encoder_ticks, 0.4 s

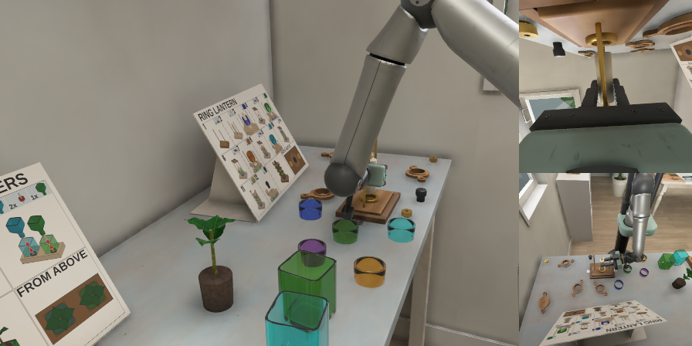R joints 24 47 15 119 -101 82 -17, 461 -298 98, -1 -97 -26, 100 -1 0, 26. Torso joints 467. Base. Camera 209 742 489, 45 -83 -34, -89 -46 -6
2319,2586,2217,3399,897,2985,1851,26,467,0,0,2048

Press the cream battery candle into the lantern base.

2316,2595,2215,3395,897,2987,1857,0,467,0,0,2048
